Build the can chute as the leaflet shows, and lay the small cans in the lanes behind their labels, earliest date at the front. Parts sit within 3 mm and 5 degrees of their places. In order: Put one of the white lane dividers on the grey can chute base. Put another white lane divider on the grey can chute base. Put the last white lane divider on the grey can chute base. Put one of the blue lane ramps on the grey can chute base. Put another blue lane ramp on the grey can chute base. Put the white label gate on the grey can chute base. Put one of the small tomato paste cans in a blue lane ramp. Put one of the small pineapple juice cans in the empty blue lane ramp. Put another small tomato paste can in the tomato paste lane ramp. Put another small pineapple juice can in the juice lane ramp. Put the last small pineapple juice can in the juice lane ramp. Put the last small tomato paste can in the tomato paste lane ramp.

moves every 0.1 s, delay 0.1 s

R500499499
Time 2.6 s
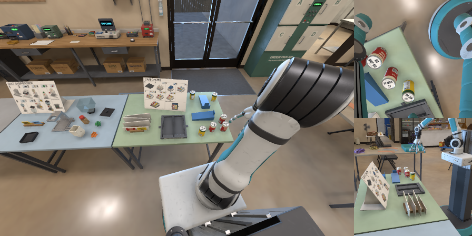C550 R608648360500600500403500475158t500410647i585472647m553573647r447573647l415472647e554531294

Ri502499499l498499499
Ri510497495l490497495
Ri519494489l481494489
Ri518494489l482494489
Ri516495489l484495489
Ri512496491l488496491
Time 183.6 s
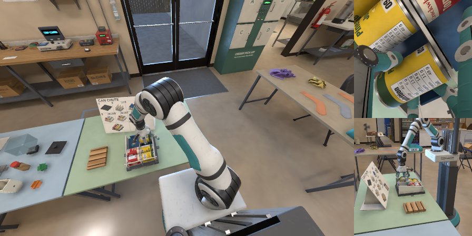C550 R441696364501600500473500596055t500464647i595470643m521529646r480528646l409470645e490557318

R501504499
R501502500
hold
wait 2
R501499499t500506498i502499499m499496499r501495499
Rt500501500i501500500m500499500r500499500
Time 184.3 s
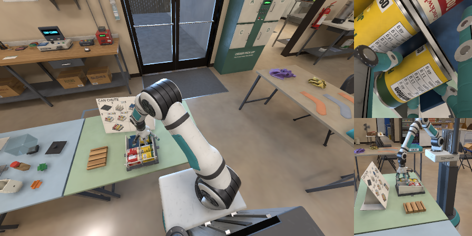C550 R441698365501600500473500596055t500463647i595469643m521529646r480528646l409470645e489558319

Rt500499500m500501500r500501500
Rm501501500r499501500
Rt500500499
Rt500499500i502499499m502501500r498501500l499500499
Rt500498500i504498497m502502500r497503500l496499498
R502498499t500497500
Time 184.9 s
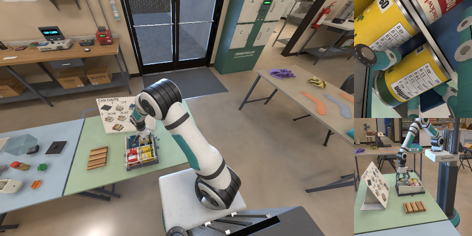C550 R441698365500600500473500596059t500461647i594470644m522530647r479530647l409470644e489558319

R502491499t500499500i503499498
R501482499i501500500
R501472499
R503467499i500501500
R510470500t500501500i506498495l493498495
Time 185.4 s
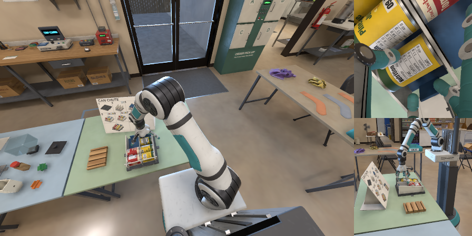C550 R441690364500600500473500596065t500459647i597468642m524532647r476533647l405469642e493552315

R520476500499500501500i509497493l490497493
R536482500499499503500i515495489m500501500l489496492
R549485500498499505500i512496490l489496491
R559488499498499506500i510497492l492497493
R562491499498499506500i504499496
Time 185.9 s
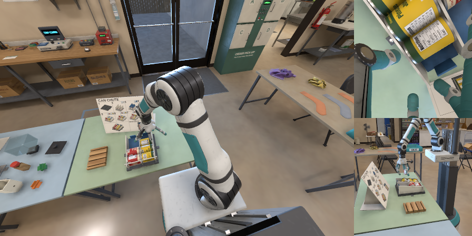C550 R455680365496600499472500596064t500460647i605466636m524532647r476533647l393465634e504543312

R563494499498499505500i504499497l497499497
R564496500498499505500i504498496
R564498500498499505500
R564499499498499505500
R564500499498499505500
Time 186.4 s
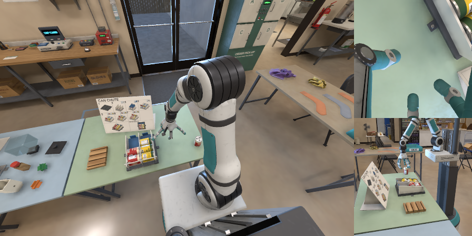C550 R491677364484599495470500596064t500460647i612463630m524533647r476533647l388463629e526535308

R564501499498499505500i501500499
R564503499498499505500
R563505499498499505500
R561508499498499505500
R557510500498499505500
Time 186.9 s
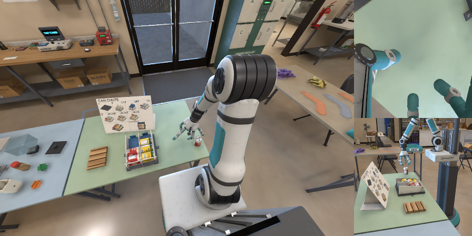C550 R524678364473596491469500595064t500460647i613463629m524533647r476533647l388463629e540536311

R547513500499499504500
R534515500499499502500
R518517499
R507516500
R501510499
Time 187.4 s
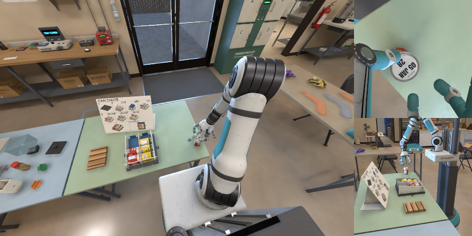C550 R542685364467594489468500595064t500460647i613463629m524533647r476533647l387463629e549540318

hold
hold
hold
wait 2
R499499499
hold
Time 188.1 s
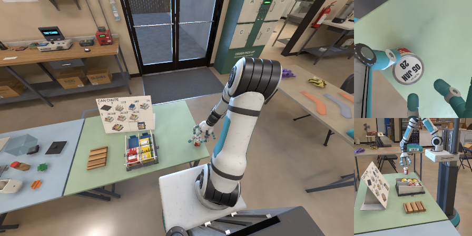C550 R542688364468594489468500595064t500460647i613463629m524533647r476533647l387463629e549542320

hold
hold
R501505498
R500511498
R500517499
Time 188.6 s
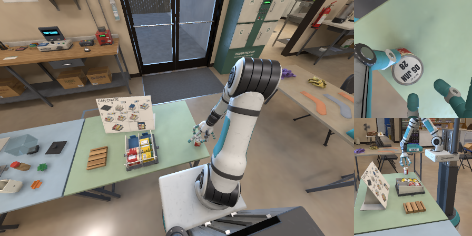C550 R542690364468594489468500595064t500460647i613463629m524533647r476533647l387463629e550543322

R500521499501500501500
R501524499
R501523499
R500519499
R500514499
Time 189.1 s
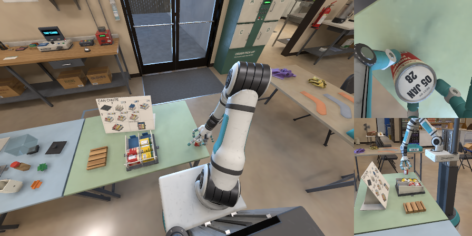C550 R542700363467594489468499595064t500460647i613463629m524533647r476533647l387463629e552549329

R500507499
hold
hold
R500500499t500502500m499498500r501498500
Rt500506500m497495500r503495500
Rt500509500m495493500r505493500
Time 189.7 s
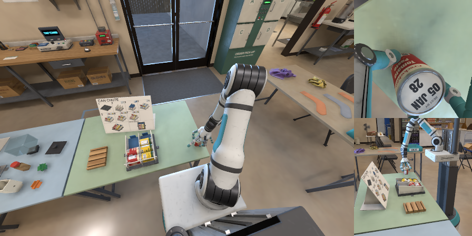C550 R542704363467594490468499595063t500461647i613463629m523532647r477532647l387463629e553552332

Rt500506500m497496500r503496500
Rt500501500m497495500r504495500
Rt500503499m499498499r502498499
Rt500507497i497501503m497496498r503495498l502501502
R500498499t500511496i494502505m495494497r504494497l505502504
R501491499t500511496i494502505r505493497l506502505
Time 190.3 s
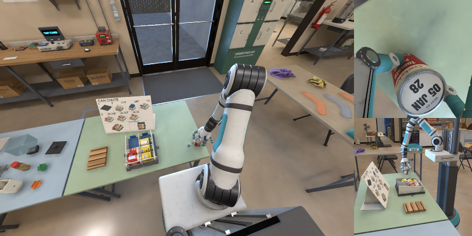C550 R542704363467594490468499595051t500467647i612464630m520527647r480527647l388464630e553552332

R499483500500500499500i494502505l506502505
R493477502502498497500i494502505m496493497l506502505
R484475506505496495500i494502505l506502505
R470478514510493491500i494502504l506502504
R458483518512489487500i494502504l506502504
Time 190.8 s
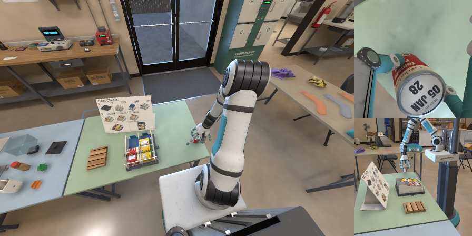C550 R535694367476597495462495592050t500467647i602467638m519527647r480527647l398467638e544543323

R456489519512489486500i494502504l506502504
R460493517511490487500i493502504l507502504
R464496516510491488500l507502504
R468497514509492489500l507502504
R472499512507493490500i497501502l505502503
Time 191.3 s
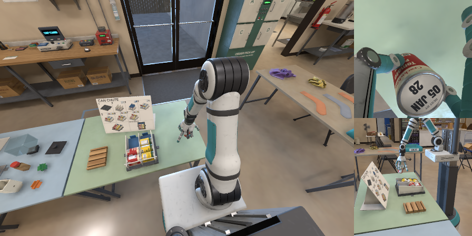C550 R515691377499599512444490582050t500468647i593469643m520527647r480527647l408470643e527541319

R473500512507493491500
R471501513507493490500
R466504515507492487500
R461507517508490485500
R463512517508491485500i501500499
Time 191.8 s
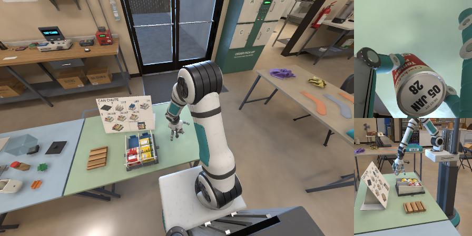C550 R498693385518595525430495571050t500468647i591470645m520527647r480527647l411471645e511547322

R470517514507493488500
R481520509505495492500
R493519503i498501500m495494497r504492496
R498515497499500501500
R496511493495500504500
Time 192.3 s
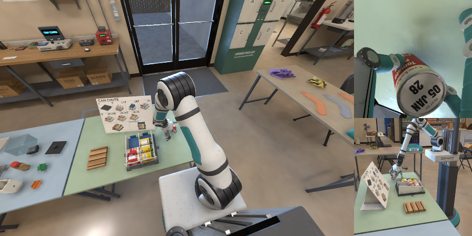C550 R489703390528590533424500565050t500467647i590471644m520527646r480527647l411471645e500557327

R494508490492500507500
R495510490489500510500
R497509493487500512500
R498508495486500512500
R499507496488500511500i500500501m498493498r504489498
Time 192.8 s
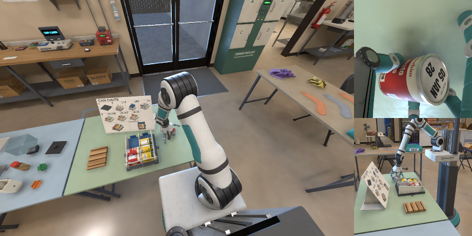C550 R485708385513598514425500566052t500466647i589471645m518528646r481530646l411471645e504558331

R499504498493500507500
R500500499m500492498r502488497
hold
Rm500491498r500488497
R502500500498500502500t500507498m500495499r501493499
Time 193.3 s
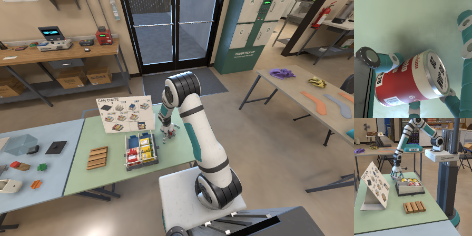C550 R484709385507599509425500566052t500466647i589471645m518528646r482529646l411471645e505559333

R504500502494500505500t500502500m500499500r500498500
R505499503492500507500t500500499m500501500r500501500
R504499503495500505500t500500499
Rt500500499m501501500r499501500
Rt500499500r499501500
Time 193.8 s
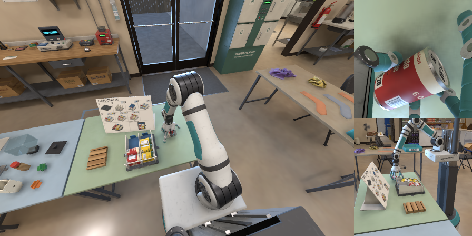C550 R485709385500600500425500566056t500463647i589471645m518530647r481531647l411471645e508560336

Rt500497500m503503500r497503500
Rt500496499i510497494m505504499r495504499l490497495
Ri516495490m505503499r496502500l485495491
Rt500499500i518494488m503501500r498500500l483494489
Ri514495490l486495489
